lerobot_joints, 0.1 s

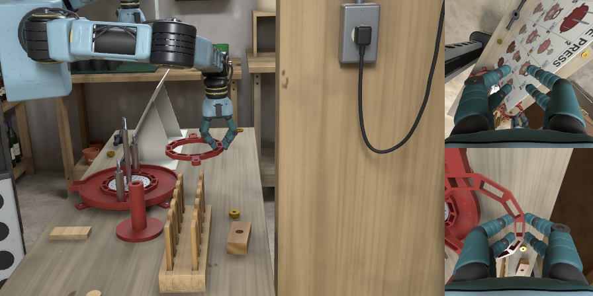R joints 88 38 -106 95 86 -73 75, 488 -156 137, 2 0 -100, 96 -29 2, 13, tips 17 -15 130, 19 15 130, -19 15 130, -19 -13 130. L joints 107 73 -86 127 106 -103 -108, 362 260 350, 0 0 -100, 96 27 0, 24, tips 19 20 131, 19 -20 131, -19 -20 131, -19 20 131. Torso joints 756. Base. Camera -3 -1418 596, 35 88 -33, 93 -38 -3
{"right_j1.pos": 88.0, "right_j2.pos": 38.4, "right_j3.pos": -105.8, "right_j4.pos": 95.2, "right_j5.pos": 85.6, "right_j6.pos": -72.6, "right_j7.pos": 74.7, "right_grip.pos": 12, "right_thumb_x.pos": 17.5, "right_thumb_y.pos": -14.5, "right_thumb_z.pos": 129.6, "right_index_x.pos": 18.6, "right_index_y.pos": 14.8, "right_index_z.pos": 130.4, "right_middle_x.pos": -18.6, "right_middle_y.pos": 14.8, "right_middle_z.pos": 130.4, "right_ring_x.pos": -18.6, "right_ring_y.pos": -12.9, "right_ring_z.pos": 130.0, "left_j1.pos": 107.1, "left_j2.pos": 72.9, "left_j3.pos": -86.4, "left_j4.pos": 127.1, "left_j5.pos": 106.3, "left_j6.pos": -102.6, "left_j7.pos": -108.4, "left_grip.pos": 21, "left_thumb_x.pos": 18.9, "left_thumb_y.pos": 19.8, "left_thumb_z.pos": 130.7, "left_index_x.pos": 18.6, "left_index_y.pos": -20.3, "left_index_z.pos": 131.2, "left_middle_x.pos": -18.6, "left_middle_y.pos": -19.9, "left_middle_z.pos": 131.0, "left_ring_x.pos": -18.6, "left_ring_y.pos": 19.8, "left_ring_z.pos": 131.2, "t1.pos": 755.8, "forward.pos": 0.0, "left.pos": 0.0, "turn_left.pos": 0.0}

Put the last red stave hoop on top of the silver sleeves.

{"right_j1.pos": 93.7, "right_j2.pos": 41.9, "right_j3.pos": -103.6, "right_j4.pos": 106.4, "right_j5.pos": 89.3, "right_j6.pos": -78.6, "right_j7.pos": 82.5, "right_grip.pos": 0, "right_thumb_x.pos": 18.2, "right_thumb_y.pos": 15.5, "right_thumb_z.pos": 111.2, "right_index_x.pos": 18.6, "right_index_y.pos": -29.5, "right_index_z.pos": 95.7, "right_middle_x.pos": -18.6, "right_middle_y.pos": -28.7, "right_middle_z.pos": 96.6, "right_ring_x.pos": -18.6, "right_ring_y.pos": 29.2, "right_ring_z.pos": 96.4, "left_j1.pos": 107.3, "left_j2.pos": 72.9, "left_j3.pos": -86.2, "left_j4.pos": 127.1, "left_j5.pos": 106.5, "left_j6.pos": -102.8, "left_j7.pos": -108.4, "left_grip.pos": 22, "left_thumb_x.pos": 18.9, "left_thumb_y.pos": 19.8, "left_thumb_z.pos": 130.6, "left_index_x.pos": 18.6, "left_index_y.pos": -20.3, "left_index_z.pos": 131.7, "left_middle_x.pos": -18.6, "left_middle_y.pos": -19.8, "left_middle_z.pos": 131.0, "left_ring_x.pos": -18.6, "left_ring_y.pos": 19.9, "left_ring_z.pos": 131.2, "t1.pos": 753.9, "forward.pos": 0.2, "left.pos": -0.2, "turn_left.pos": 0.0}
